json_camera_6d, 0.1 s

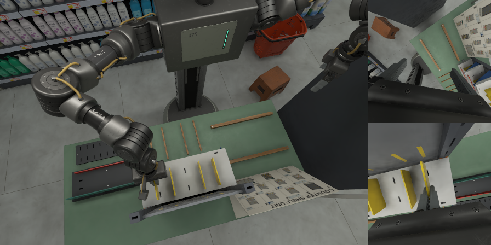R -109 227 701, 8 60 80, -97 22 -7, 3. L 522 -174 708, 1 36 93, -52 80 -30, 110. Base. Camera 1109, -1 -36 -93
{"right": {"position": [-0.109, 0.227, 0.701], "rotation": [0.218, 0.771, -0.598, -0.973, 0.220, -0.071], "gripper": 0.003}, "left": {"position": [0.522, -0.174, 0.708], "rotation": [0.854, 0.484, -0.192, -0.520, 0.798, -0.305], "gripper": 0.110}, "base": [0.000, 0.000, 0.000]}

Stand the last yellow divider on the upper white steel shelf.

{"right": {"position": [-0.109, 0.229, 0.705], "rotation": [0.219, 0.770, -0.600, -0.973, 0.222, -0.070], "gripper": 0.000}, "left": {"position": [0.521, -0.174, 0.707], "rotation": [0.854, 0.484, -0.192, -0.520, 0.798, -0.304], "gripper": 0.110}, "base": [0.000, 0.000, 0.000]}
